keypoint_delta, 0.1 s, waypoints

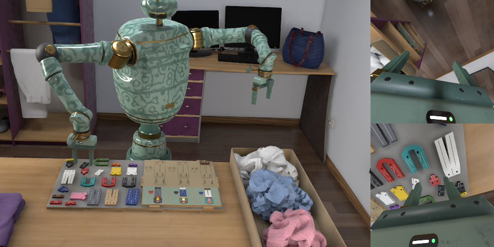R -376 966 1579, 0 100 0, -100 0 8, 55. L 422 803 1985, 0 100 0, 71 0 71, 110. Base. Camera 1042, 2 43 90, 100 -6 0

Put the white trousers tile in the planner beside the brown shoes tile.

R450510487499499511499499489 L501500500 B500500500
